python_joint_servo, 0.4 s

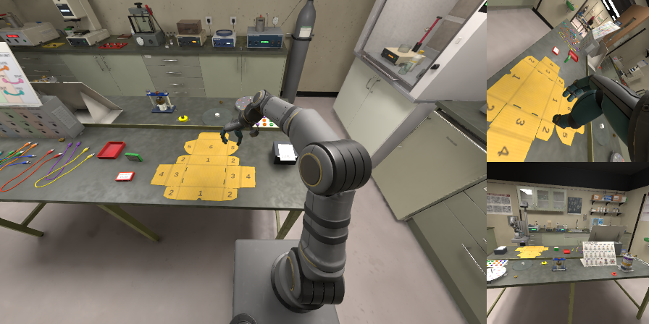R joints 1 23 17 85 33 57 -75, 505 205 233, 1 5 -100, 27 96 5, 38, tips 13 14 104, 20 64 105, 5 65 105. Torso joints 569. Base. Head 0 50. Camera 17 158 687, 64 0 -77, 0 -100 0
arm.servo_j([0.022, 0.394, 0.301, 1.476, 0.579, 1.001, -1.308])
arm.gripper.move(0.038)
arm.move_thumb(0.013, 0.014, 0.104)
arm.move_index(0.020, 0.064, 0.105)
arm.move_middle(0.005, 0.065, 0.105)
torso.move(0.569)
base.move(0.000, 0.000, 0.000)
head.move(0.001, 0.872)

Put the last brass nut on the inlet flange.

arm.move_index(0.021, 0.064, 0.105)
arm.move_middle(0.005, 0.064, 0.105)
base.move(0.004, 0.039, -0.002)
